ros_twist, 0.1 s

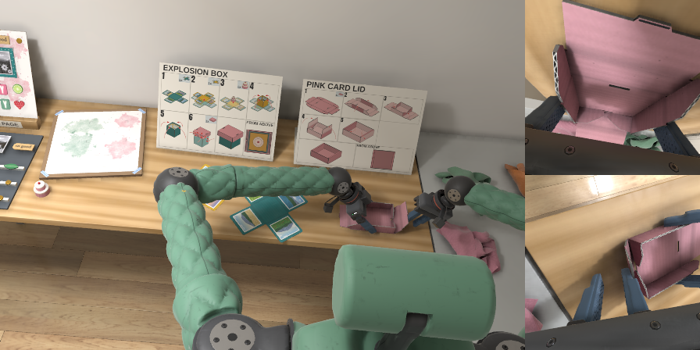R 717 -295 40, 11 40 -91, 5 91 41, 25. L 742 -170 16, -3 -67 -74, 100 -4 0, 100. Base. Camera -249 225 1314, 66 -2 -75, 4 -100 6

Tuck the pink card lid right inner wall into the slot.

right_twist: {linear: {x: 0.001, y: 0.078, z: 0.013}, angular: {x: 0.20, y: -0.23, z: -0.07}}
right_gripper: {position: 0.026}
left_twist: {linear: {x: 0.000, y: 0.000, z: 0.000}, angular: {x: 0.00, y: 0.00, z: 0.00}}
left_gripper: {position: 0.096}
cmd_vel: {linear: {x: 0.000, y: 0.000}, angular: {z: 0.00}}
